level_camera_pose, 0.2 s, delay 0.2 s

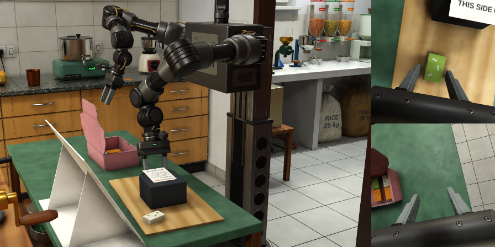R -360 431 2007, -37 91 -20, -47 0 88, 60. L -100 592 1505, 12 93 -34, -94 0 -33, 54. Base. Camera 618, 0 26 97, 100 0 0
R410608752463591480453500588060 L475648626512593466406500467054 B500500500

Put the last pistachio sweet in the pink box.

L475648626512593466406500467031
